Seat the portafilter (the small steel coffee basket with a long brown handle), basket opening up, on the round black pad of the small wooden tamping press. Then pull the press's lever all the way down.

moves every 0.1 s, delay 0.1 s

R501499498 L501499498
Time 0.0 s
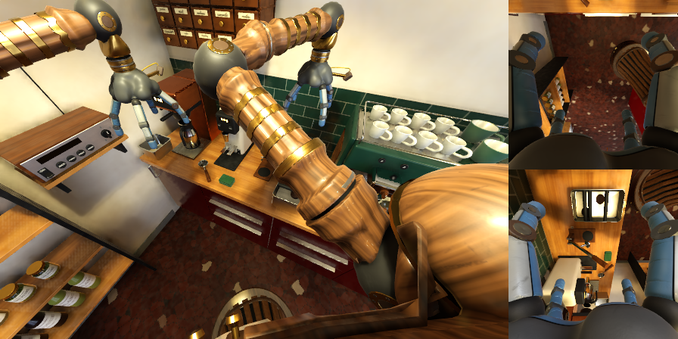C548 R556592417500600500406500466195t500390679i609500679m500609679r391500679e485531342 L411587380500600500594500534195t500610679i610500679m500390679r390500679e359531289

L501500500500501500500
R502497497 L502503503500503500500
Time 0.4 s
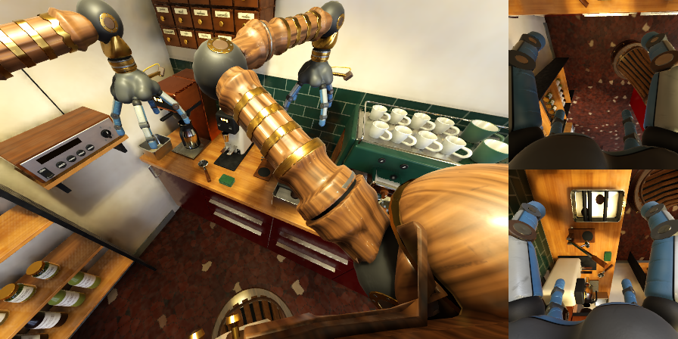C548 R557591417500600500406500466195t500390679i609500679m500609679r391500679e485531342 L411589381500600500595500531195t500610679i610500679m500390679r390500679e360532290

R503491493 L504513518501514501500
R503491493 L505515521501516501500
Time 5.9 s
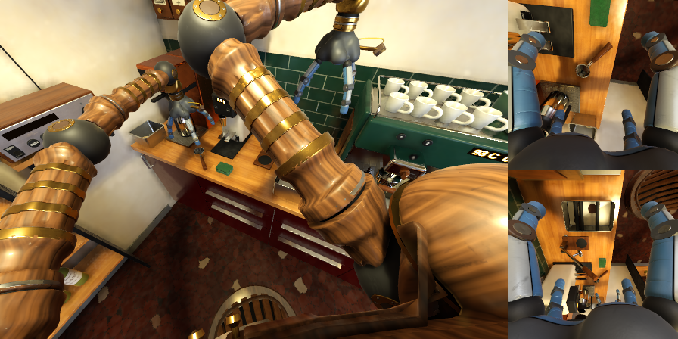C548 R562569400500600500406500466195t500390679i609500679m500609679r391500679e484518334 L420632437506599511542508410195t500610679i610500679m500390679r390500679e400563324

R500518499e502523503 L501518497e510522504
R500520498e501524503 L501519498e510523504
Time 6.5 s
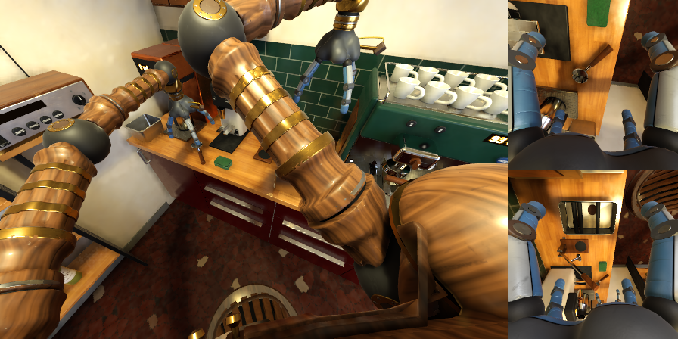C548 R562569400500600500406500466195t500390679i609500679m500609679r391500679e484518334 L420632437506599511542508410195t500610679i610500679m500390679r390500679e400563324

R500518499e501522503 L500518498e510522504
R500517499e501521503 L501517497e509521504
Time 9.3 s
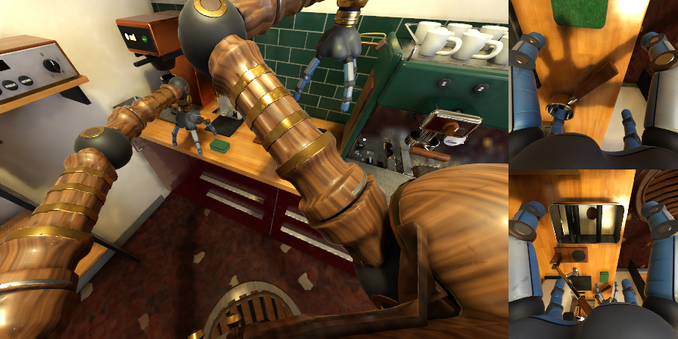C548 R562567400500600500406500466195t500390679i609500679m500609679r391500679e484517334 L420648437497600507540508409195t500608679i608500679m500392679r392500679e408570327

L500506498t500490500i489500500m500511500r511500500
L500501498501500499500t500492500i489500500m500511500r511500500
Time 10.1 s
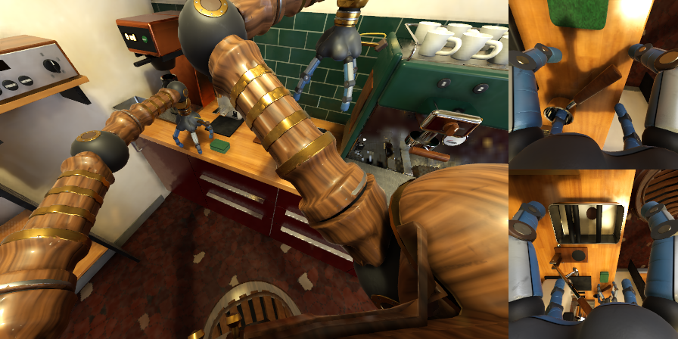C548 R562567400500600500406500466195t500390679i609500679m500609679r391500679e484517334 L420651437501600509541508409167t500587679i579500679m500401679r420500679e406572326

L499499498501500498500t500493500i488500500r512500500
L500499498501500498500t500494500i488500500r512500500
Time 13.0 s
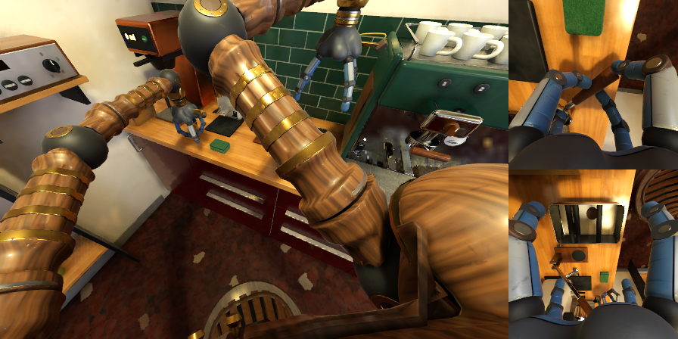C548 R562567400500600500406500466195t500390679i609500679m500609679r391500679e484517334 L423637433506599511538508408133t500555678i517499673m499402679r480500674e395566322

L535496464500514500500
L542501469501515500500
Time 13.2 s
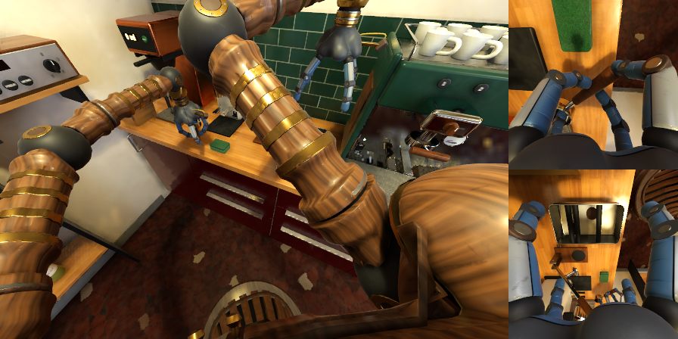C548 R562567400500600500406500466195t500390679i609500679m500609679r391500679e484517334 L429634426507599510530508405133t500555678i517499673m499402679r480500674e389564320

L548501476501516500500
L551501484500516500500i478500485m500555498r526500483
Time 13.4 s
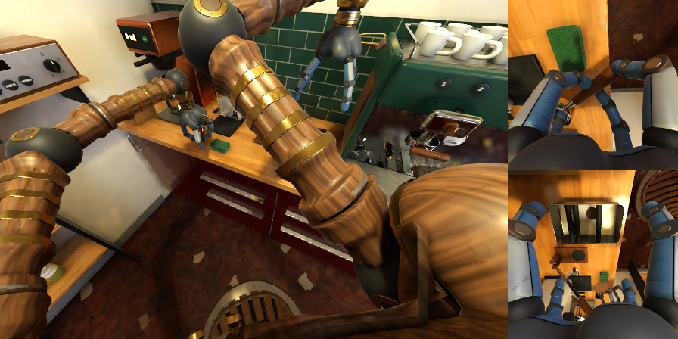C548 R562567400500600500406500466195t500390679i609500679m500609679r391500679e485517334 L438634419508599510519508402133t500555678i517499673m499402679r480499674e386564318

L553501492500514499500
L550501498501512499500
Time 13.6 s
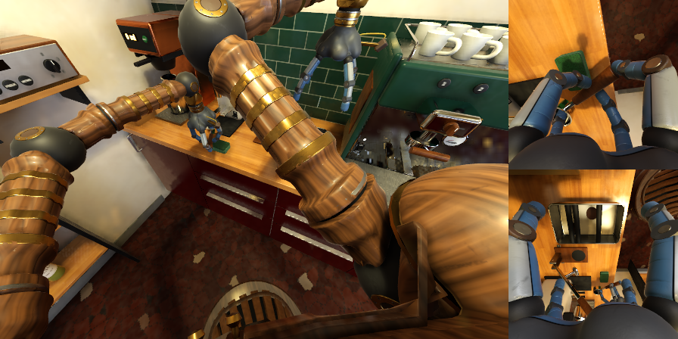C548 R562567400500600500406500466195t500390679i609500679m500609679r391500679e484517334 L449635416509599508507508401133t500555678i517499673m499402679r480499674e389565320

L545500502502511500500
R500499498 L533499502502509500500
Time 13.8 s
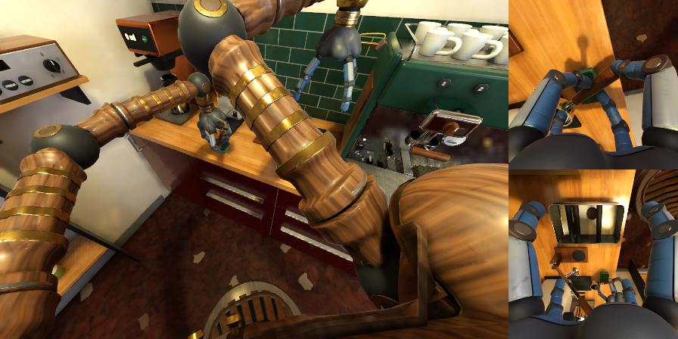C548 R562567400500600500406500466195t500390679i609500679m500609679r391500679e484517334 L460636415510599507497507400133t500555678i517499673m500402679r480499674e395565323

L520498501502505500500i479500486r525500483
L508498500502502499500
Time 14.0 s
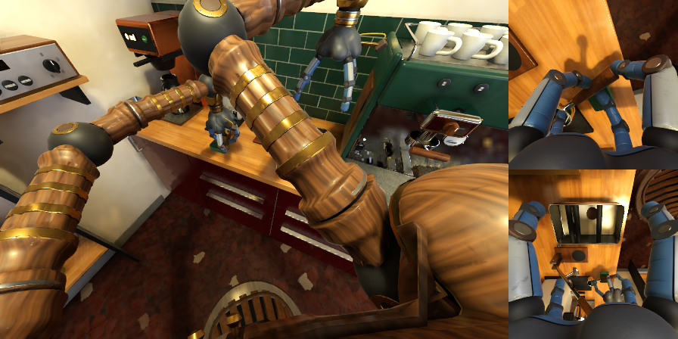C548 R562567400500600500406500466195t500390679i609500679m500609679r391500679e484517334 L468636416511599506490507401133t500555678i517499673m500402679r480499674e401565325

L502498499
Lt500466486m499554498r525500484
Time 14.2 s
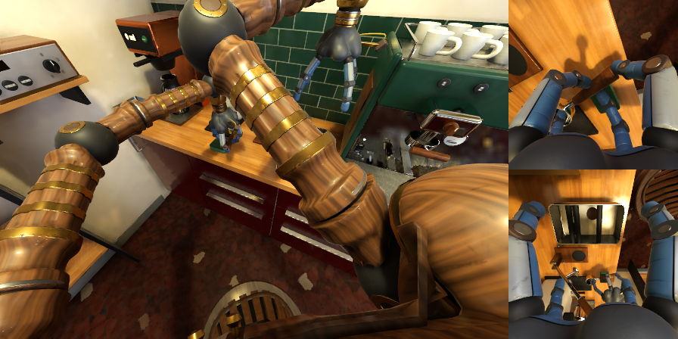C548 R562567400500600500406500466195t500390679i609500679m500609679r391500679e484517334 L470636416511599506488507401133t500555678i517499673m500402679r480499674e403565326

hold
hold
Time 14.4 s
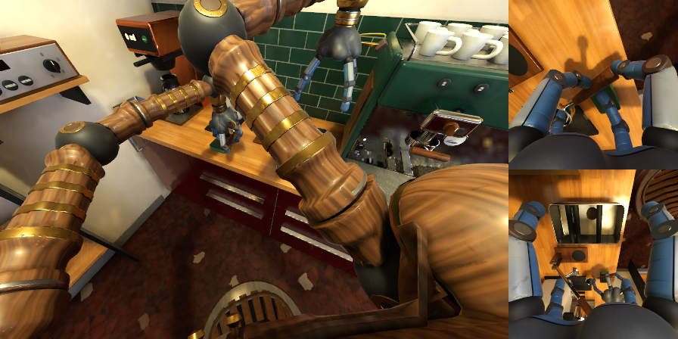C548 R562567400500600500406500466195t500390679i609500679m500609679r391500679e484517334 L470636416511599506488507401133t500555678i517499673m499402679r480499674e403566326

L500497498502500500500i480501487r524500484
L502498498
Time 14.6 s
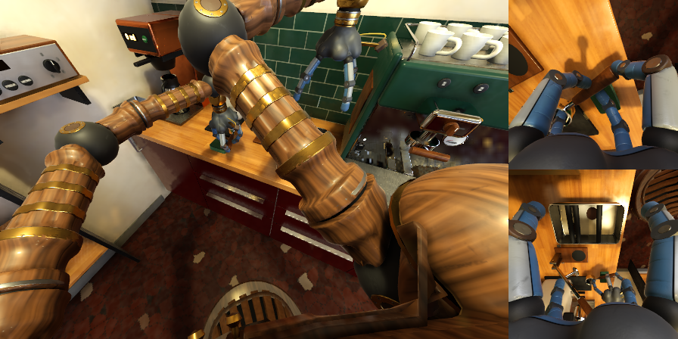C548 R562567400500600500406500466195t500390679i609500679m500609679r391500679e484517334 L470636416511599506488507401133t500555678i517499673m499402679r480499674e403566326

L507499499502502500500
L515502499502504500500
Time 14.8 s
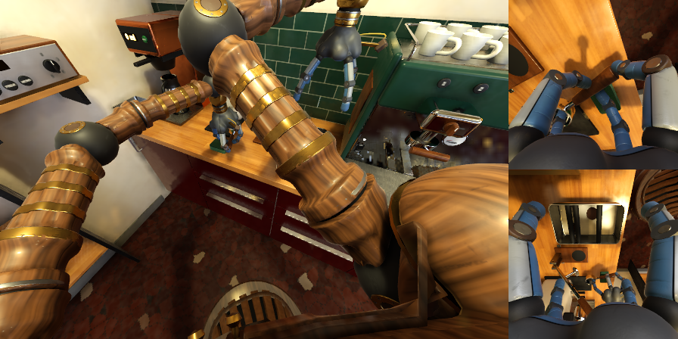C548 R562567400500600500406500466195t500390679i609500679m500609679r391500679e484517334 L471636416511599506488507401133t500555678i517499673m499402679r480499674e403566326

L526505499502506500500i480501488m500553498r524500485
L535507500502508500500
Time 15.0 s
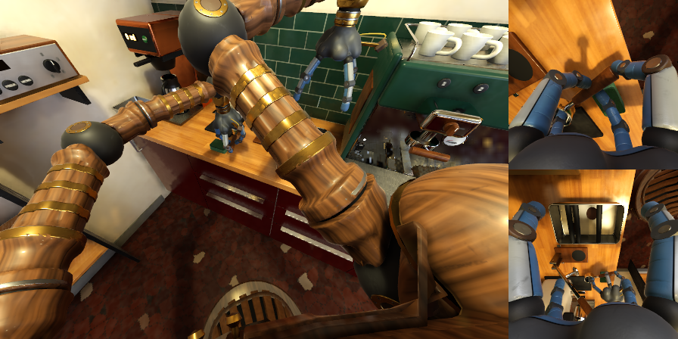C548 R562567400500600500406500466195t500390679i609500679m500609679r391500679e484517334 L475638416511599506484508402133t500555678i517499673m499402679r480499674e405566327

L540508500502510500500
L539508499502510500500
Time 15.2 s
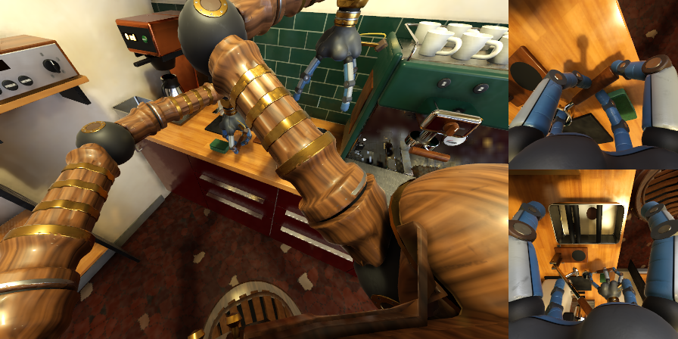C548 R562567400500600500406500466195t500390679i609500679m500609679r391500679e484517334 L484640417512599505477507403133t500555678i517499673m499402679r480499674e411567328

L535506499502508499500t500466486i481500488r523500486
L531504499502506499500
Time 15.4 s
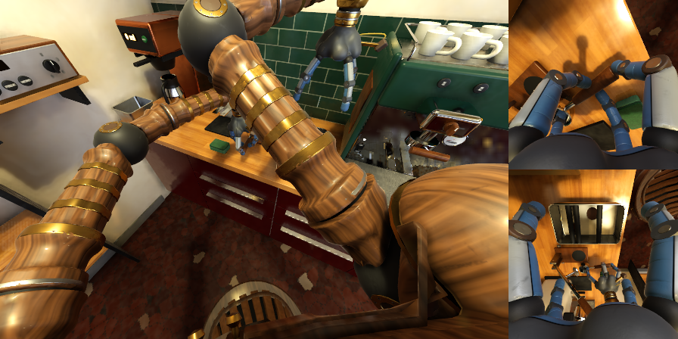C548 R562567400500600500406500466195t500390679i609500679m500609679r391500679e484517334 L492642417512599504470507405133t500555678i517499673m499402679r480499674e419568330

L526503499
L523502498
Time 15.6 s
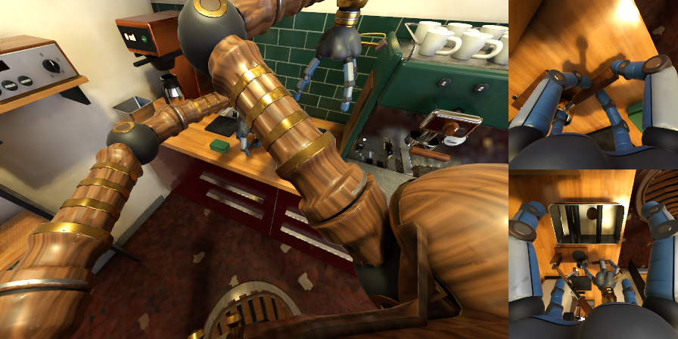C548 R562567400500600500406500466195t500390679i609500679m500609679r391500679e484517334 L499644417512599503466507406133t500555678i517499673m499402679r480499674e425569331

L520502498i481501489m500552499
L516502498502501499500
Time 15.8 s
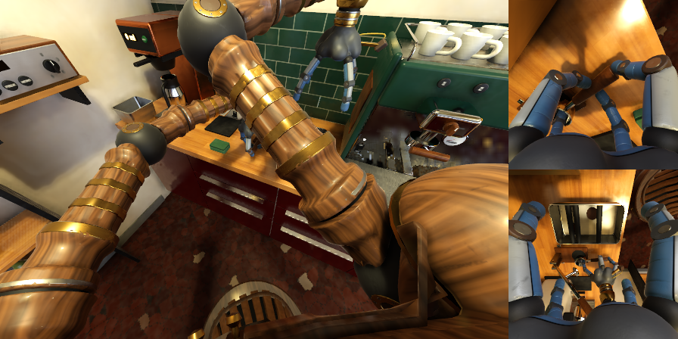C548 R562567400500600500406500466195t500390679i609500679m500609679r391500679e484517334 L504645417512599503466507406133t500555678i517499673m499402679r480499674e430570331

L508502499
L502503499501500500500t500478493i489500494m500532502r514500493
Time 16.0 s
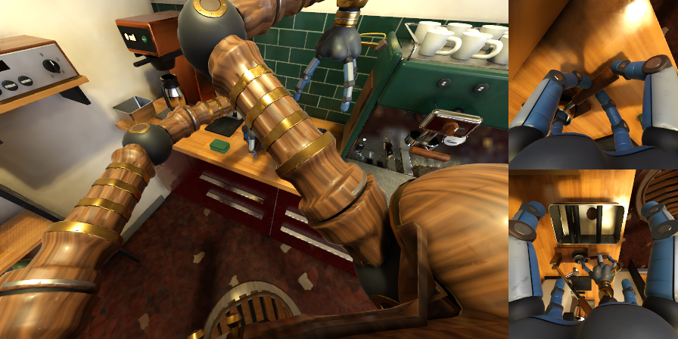C548 R562567400500600500406500466195t500390679i609500679m500609679r391500679e484517334 L507646417512599503466507406133t500555678i517499673m499402679r480499674e433571332

L500503498t500496499i498500499m500505501r502500499
L500501498t500501500i501500500m500499500r499500500
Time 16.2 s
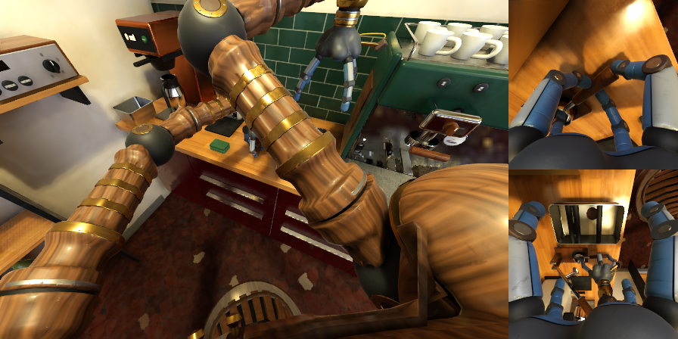C548 R562567400500600500406500466195t500390679i609500679m500609679r391500679e484517334 L507647417512599503466506406134t500555678i517499673m499401679r480499675e435571332

L499500498501500499500t500501500i501500500m500499501r499500500
L499500499500500498500t500501500i502500500m500499501r499500500
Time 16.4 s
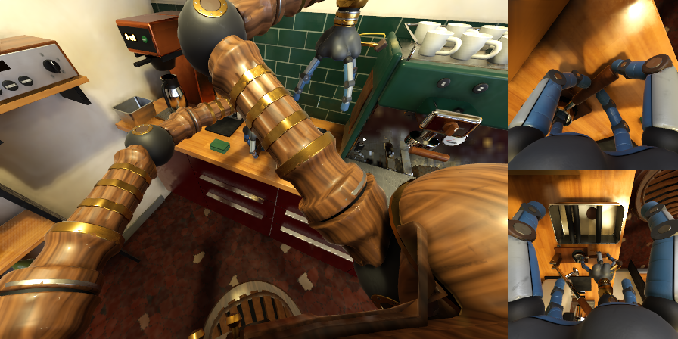C548 R562567400500600500406500466195t500390679i609500679m500609679r391500679e484517334 L507647417512599504466508406138t500557678i519499674m499400679r478499675e434571332

Lt500502500i502500500m500498501r498500500
Lt500508500i514500502m500494500r486500501
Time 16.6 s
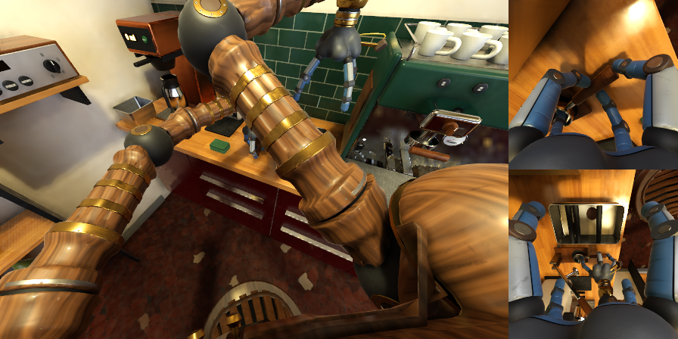C548 R562567400500600500406500466195t500390679i609500679m500609679r391500679e484517334 L507647417513599503466508406139t500558678i519499674m499399679r478499675e434572332

L499499498t500516500i530501503m501492499r469501502
Lt500518500i539501504r463501503
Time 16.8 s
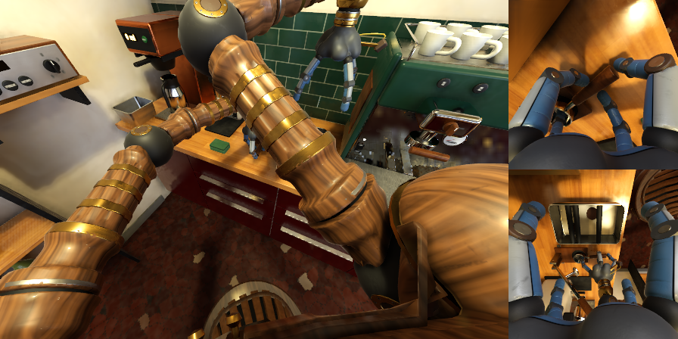C548 R562567400500600500406500466195t500390679i609500679m500609679r391500679e484517334 L507647417514599503466508406148t500562678i526499675m499395679r471499676e433572332

Lt500518501i541501504r461501503
L499497498502500500500t500516501i540500502m500499500r462500502
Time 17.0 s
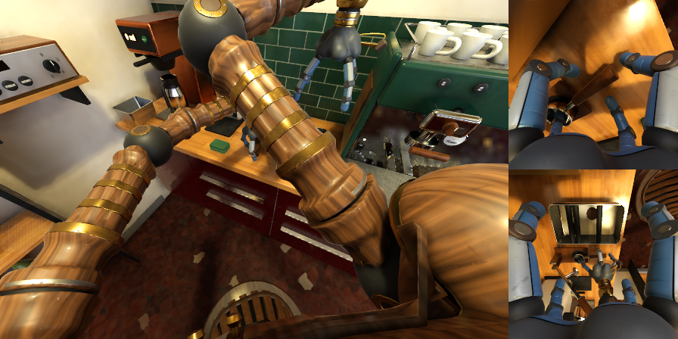C548 R562567400500600500406500466195t500390679i609500679m500609679r391500679e484517334 L507647417514599503466508406164t500575678i551500678m500391679r447500678e433572332

L498496496504500499500t500517500i534500500r468500500
L497494494507500497500t500517500i528500499r473500499
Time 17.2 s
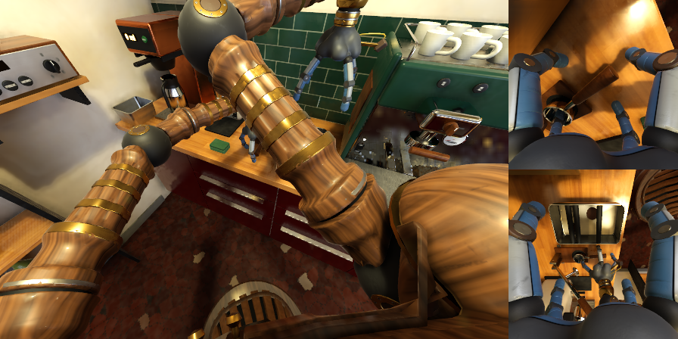C548 R562567400500600500406500466195t500390679i609500679m500609679r391500679e484517334 L507647417514599505466510406175t500585679i575500680m500390679r424500680e432572332

L496492491511500496500t500515500i517500500m500501500r484500500
L493487482512500495500t500484500i489500499m500507500r511500499
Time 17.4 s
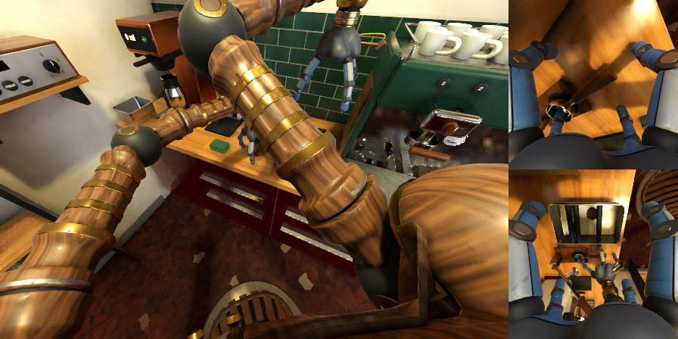C548 R562567400500600500406500466195t500390679i609500679m500609679r391500679e484517334 L506646416516598512467516407187t500596679i592500679m500390679r408500679e426571331

L490482472510500495500t500477500i489500500m500512500r511500500
L487476466509499495500t500484499m500512500
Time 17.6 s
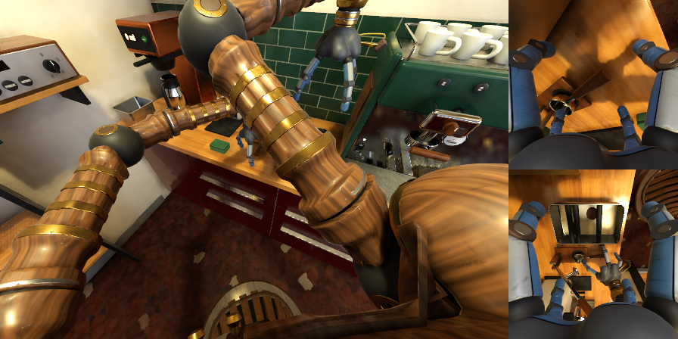C548 R562567400500600500406500466195t500390679i609500679m500609679r391500679e484517334 L505643412519596521467526409174t500589680i587500679m500395679r413500679e415570329

L487469466506495494500i493500500m500512500r506500500
L489463473503491493500t500503500i488500500m500512500r511500500e465492487
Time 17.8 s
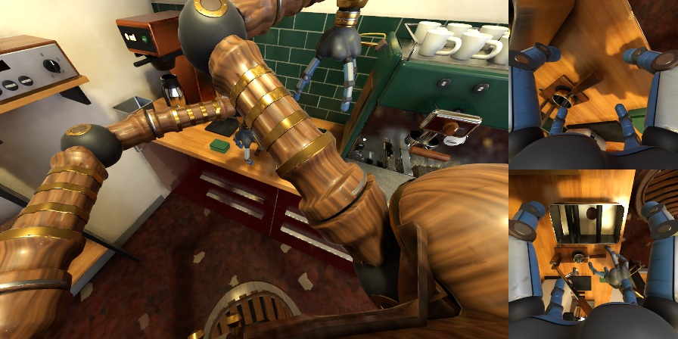C548 R562567400500600500406500466195t500390679i609500679m500609679r391500679e484517334 L502637405522593528470534411156t500579679i583500679m500403679r417500679e404568326

L494463485500487493500m500512500r511500500e481493492
L497465496498484492500t500497500i488500500m500512500r512500500e490491495
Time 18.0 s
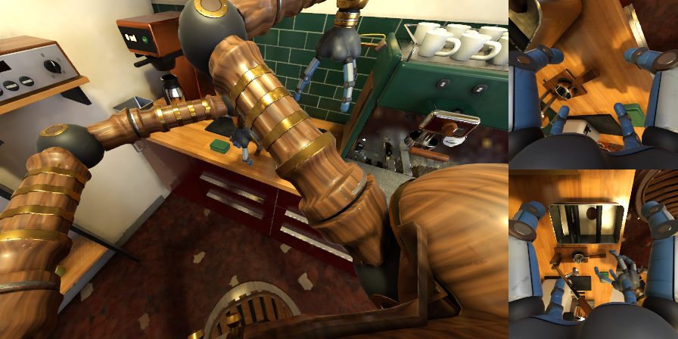C548 R562567401500600500406500466195t500390679i609500679m500609679r391500679e484517335 L501629400525591532480537409151t500581679i576500679m500411679r424500679e396566323

L499467501497484492500t500493500i488500500m500512500r512500500
L500466501497484492500t500492500i488500500m500512500r512500500
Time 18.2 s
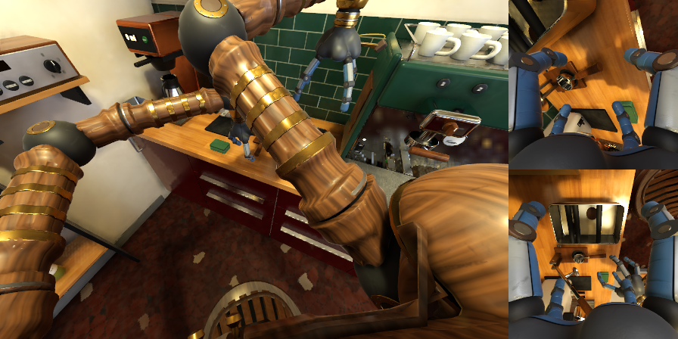C548 R562566401500600500406500466195t500390679i609500679m500609679r391500679e484516335 L500621400526590534494537407142t500579679i569500679m500418679r430500679e393562322

L499464501498484492500t500492500i488500500m500512500r512500500
L499466501498484492500t500491500i488500500m500512500r512500500
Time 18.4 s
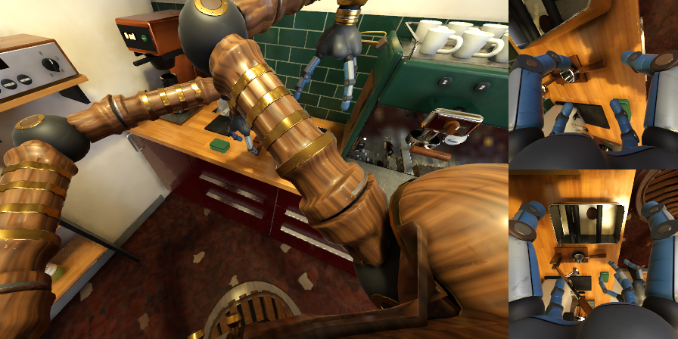C548 R562566401500600500406500466195t500390679i609500679m500609679r391500679e484516334 L500613400527589535507535406129t500574679i562500679m500425679r437500679e392559321

L499465501498484492500t500489500i488500500m500512500r512500500
L499464501498484492500t500488500i488500500m500512500r513500500
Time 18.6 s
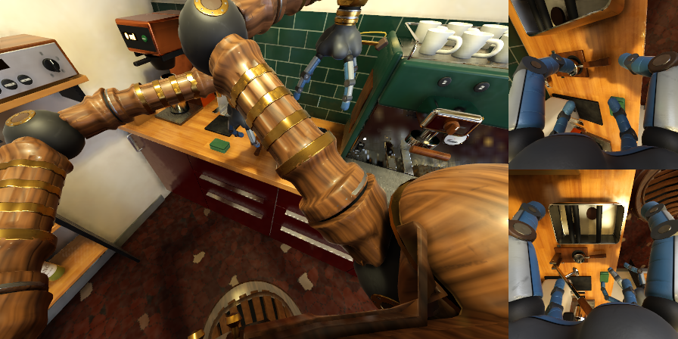C548 R562566400500600500406500466195t500390679i609500679m500609679r391500679e484516334 L500606401528588537521532408117t500568679i555500679m500432679r444500679e392556321

L499464500498484493500t500488500i489500500m500512500r512500500
L499463500498484493500t500488500i494500500m500512500r506500500
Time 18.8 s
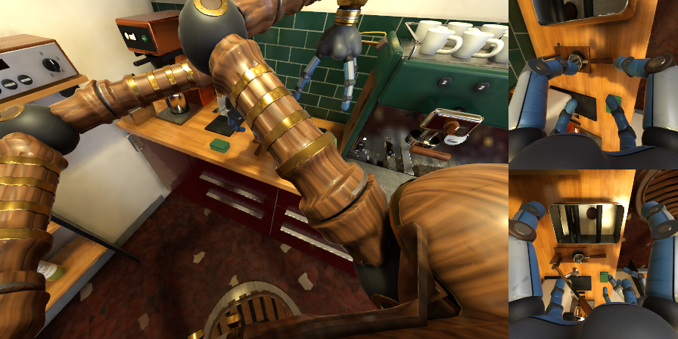C548 R562566400500600500406500466195t500390679i609500679m500609679r391500679e484516334 L500598402529587539534529411102t500561679i548500679m500439679r452500679e391552320

L499462499498484492500t500487500i495500500m500512500r505500500e501488499
L498460499499484492500t500487500m500512500e501488499
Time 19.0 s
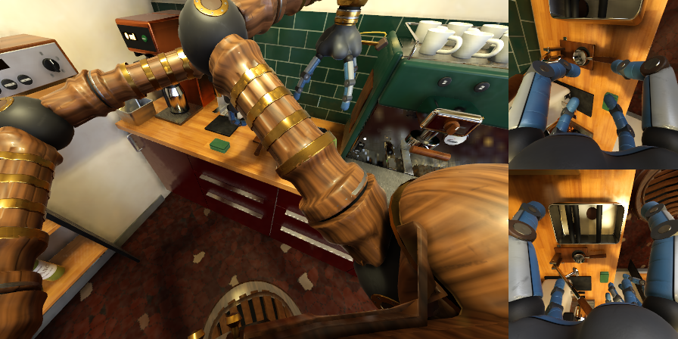C548 R562566400500600500406500466195t500390679i609500679m500609679r391500679e484517334 L500590402529586541547525415087t500553679i544500679m500446679r456500679e392549320

L498460499499484492500t500498499i496500499m500503499r505500499
L498460499498485492500t500490496i483500494m500516495r517500494
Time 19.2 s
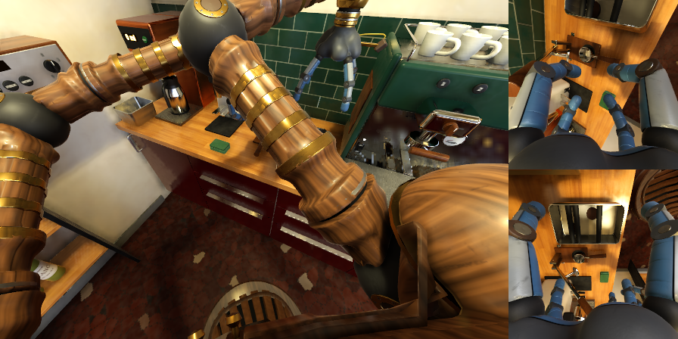C548 R562567401500600500406500466195t500390679i609500679m500609679r391500679e484517334 L499582402529585544558521422072t500545679i542500679m500453679r458500679e392546319

L499459499498485493500t500497500i501500500m500504500r500500499
L500460500498484493500t500494499i494500498m500508498r506500498
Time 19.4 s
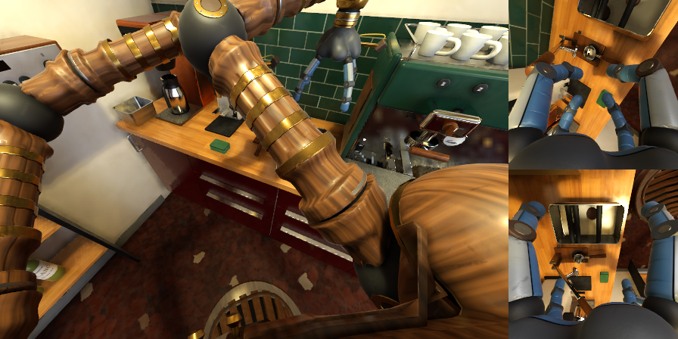C548 R562567401500600500406500466195t500390679i609500679m500609679r391500679e484517334 L499573402529584546568516429064t500542677i534500676m500459677r466500676e392542319

L501461504498484492500t500504502i509500503m500496502r491500503
L504464511498484492500t500501501m500498501
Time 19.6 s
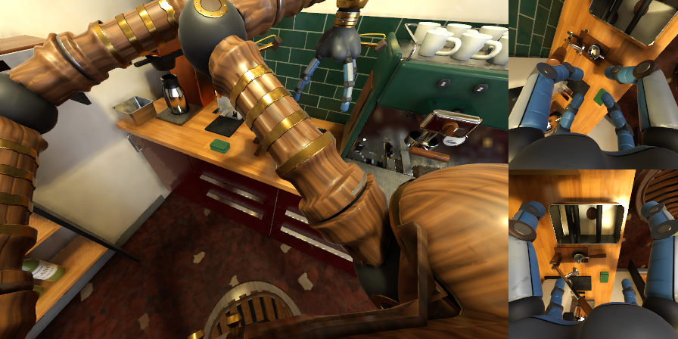C548 R562567401500600500406500466195t500390679i609500679m500609679r391500679e484517334 L499565403527583548578510438060t500540678i536500677m500461677r465500677e394537318

L508470522499486494500
L511479526499489495500
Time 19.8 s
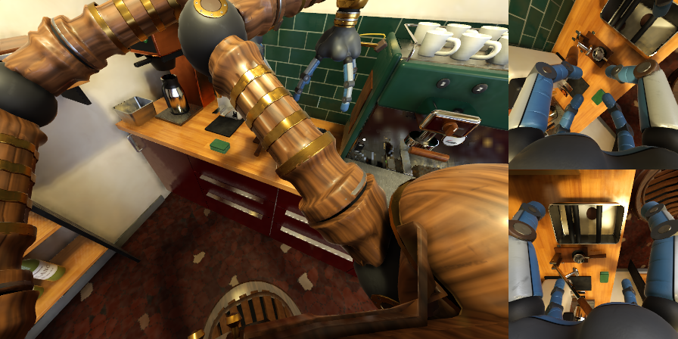C548 R562567401500600500406500466195t500390679i609500679m500609679r391500679e484517335 L500557407527583549585504447064t500542679i540500679m500458678r460500678e397533319

L510487520500492496500
L506493512501495498500
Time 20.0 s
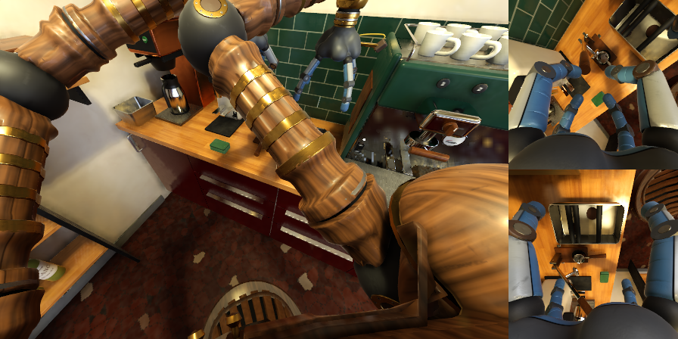C548 R562567401500600500406500466195t500390679i609500679m500609679r391500679e484517334 L502553413526583550589500454064t500542679i542500679m500458678r459500679e403531320

L501496504
hold
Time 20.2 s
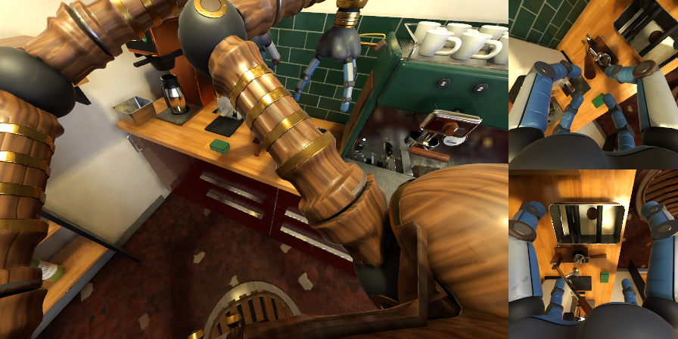C548 R562567400500600500406500466195t500390679i609500679m500609679r391500679e484517334 L504552415525582551590500456064t500542679i542500679m500458678r459500679e406530321

hold
hold
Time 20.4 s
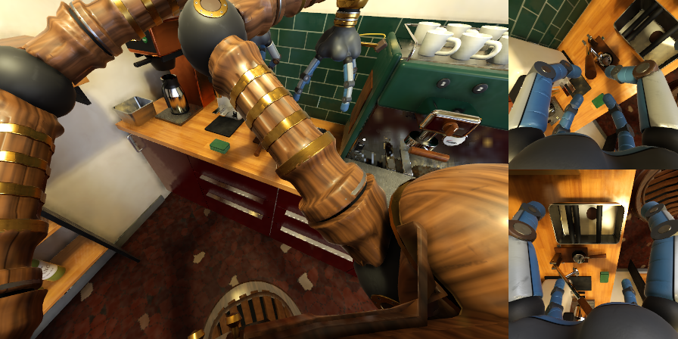C548 R562567400500600500406500466195t500390679i609500679m500609679r391500679e484517334 L503552415525582552590500456064t500542679i542500679m500458678r459500679e407530321

hold
hold
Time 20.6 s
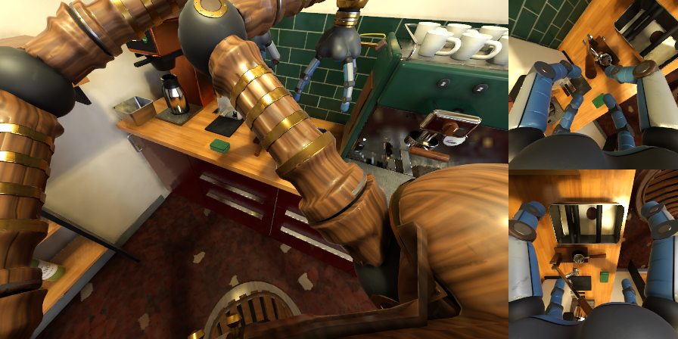C548 R562567401500600500406500466195t500390679i609500679m500609679r391500679e484517334 L503552415525582552590500456064t500542679i542500679m500458678r459500679e407530321

hold
L499499499
hold
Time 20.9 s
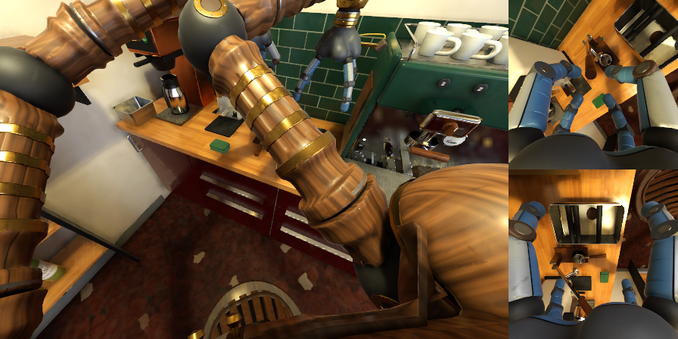C548 R562567401500600500406500466195t500390679i609500679m500609679r391500679e484517334 L503552415525582552590500456064t500542679i542500679m500458678r459500679e406530321

hold
L501503501t500498500i498500500r502500500
L502508504t500496500i496500500m500504501r504500500
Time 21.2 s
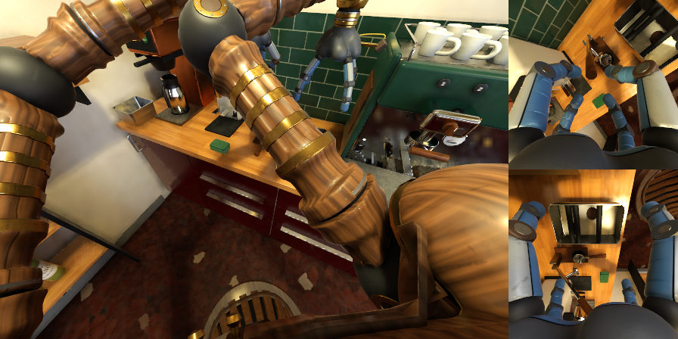C548 R562567400500600500406500466195t500390679i609500679m500609679r391500679e484517334 L503552415525582552590500456064t500542679i542500679m500458678r459500679e407530321

L505514509
L507519514t500495500i495500500m500506500r505500500
